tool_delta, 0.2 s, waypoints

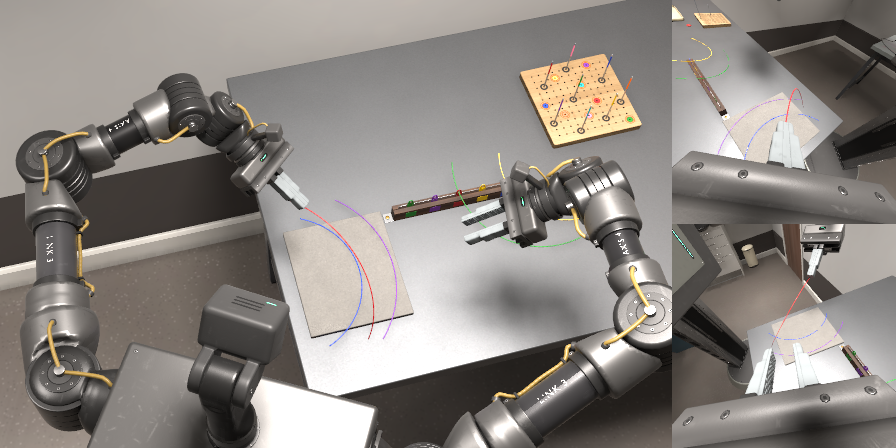R 253 1420 807, -81 59 -6, -7 0 100, 26. L -38 1488 899, 69 57 -44, -54 0 -84, 0. Base. Camera 2483, 2 87 50, 100 -2 0

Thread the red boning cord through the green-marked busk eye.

R500500500 L525553483499502500500 B500500500
